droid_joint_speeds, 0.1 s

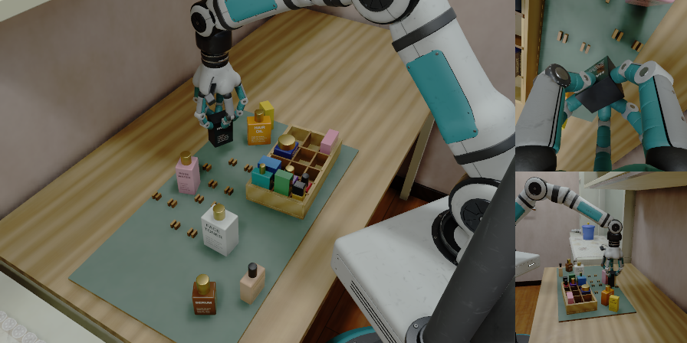R joints -23 36 84 0 60 16, 622 243 889, 0 -1 -100, 99 13 0, 29, tips 0 -25 146, 30 -10 146, 8 20 144, -8 20 144, -30 -10 146. Torso joints 581. Base. Camera -215 538 1545, 66 -31 -69, -42 -91 1

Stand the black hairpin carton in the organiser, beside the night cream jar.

[0.13, -0.56, 0.57, -0.08, 0.06, -0.62, 0.91, 0.000, 0.015, -0.010, -0.015, 0.005, -0.015, 0.001, -0.016, -0.010, 0.000, -0.016, -0.010, 0.010, 0.005, -0.015, -0.001, 0.000, 0.000, 0.00]
